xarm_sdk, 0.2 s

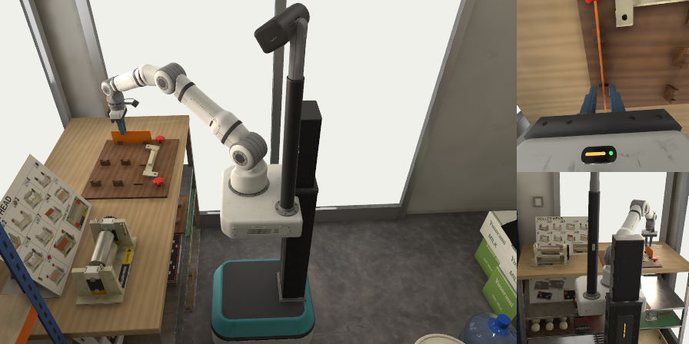R 637 -384 83, 0 1 -100, 1 100 1, 22. Base. Camera 84 1231 1099, -4 -78 -62, -100 4 1
arm.set_servo_cartesian([637.4, -384.0, 82.9, 179.5, -0.3, 179.6])
arm.set_gripper_position(171)
base.move(0.0, 0.0, 0.0)

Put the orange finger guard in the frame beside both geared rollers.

arm.set_servo_cartesian([636.6, -384.1, 69.1, 179.5, -0.2, 179.6])
base.move(-0.1, 0.0, 0.0)
